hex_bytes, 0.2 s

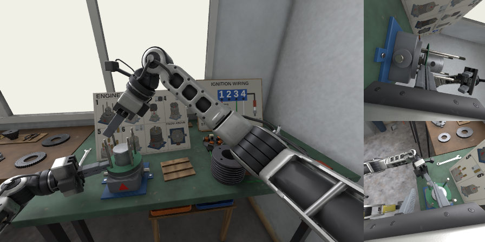R -189 172 335, -65 76 -8, -14 -1 99, 44. L -248 322 351, 90 0 44, 0 -100 0, 1. Base. Head -6 24. Camera 409, 0 41 91, 100 0 0

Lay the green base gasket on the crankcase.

8078047E480080080099E800800800800800800FFF800800800800800
